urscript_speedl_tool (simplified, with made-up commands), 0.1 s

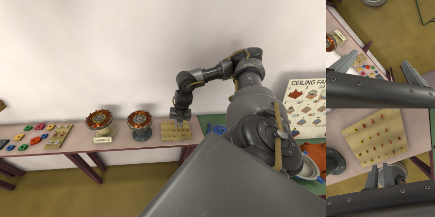R 87 570 466, -4 100 1, 99 4 -10, 14. L -554 196 110, 0 100 0, -69 0 -72, 110. Base. Head -46 43. Camera 694, 0 68 73, 100 0 0

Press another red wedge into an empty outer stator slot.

right: speedl(in_tool([0.000, 0.108, 0.158, -0.10, -0.07, -0.44]), a=5)
right: rq_move(223)
left: speedl(in_tool([0.000, 0.000, 0.000, 0.00, 0.00, 0.00]), a=5)
left: rq_move(0)
set_base([0.000, 0.000, 0.00])
set_head([0.00, 0.00])
